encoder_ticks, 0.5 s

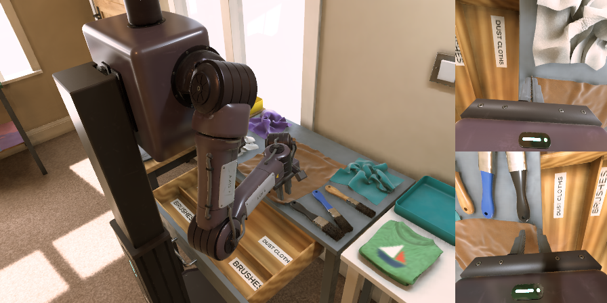R joints -23 10 -15 117 -25 -86 -47, 326 -135 852, 11 0 -99, -99 0 -11, 24. L joints 74 33 -125 109 -49 -32 70, 326 128 821, 10 -1 -99, 99 -1 10, 2. Torso joints 846. Base. Camera -241 -683 1613, 45 67 -59, 78 -61 -10
1790,2162,1880,3381,1762,1066,1511,24,2890,2423,629,3292,1488,1686,2844,2,846,0,0,2048

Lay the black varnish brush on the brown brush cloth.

1769,2033,2076,3405,1743,1021,1296,51,2889,2422,629,3290,1489,1688,2843,3,847,0,0,2048
